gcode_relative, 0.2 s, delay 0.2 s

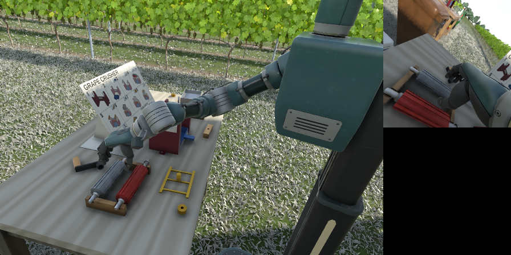R 511 202 867, 15 3 -99, 94 31 15, 57, tips 15 11 124, 21 83 125, 4 83 125, -13 83 122, -28 85 109. Base. Camera 71 609 1325, 38 -79 -48, -88 -47 8

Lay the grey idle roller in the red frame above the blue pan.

G91 G1 X1.1 Y0.5 Z-0.4 A-0.2 B0.2 C-0.3 S57.1
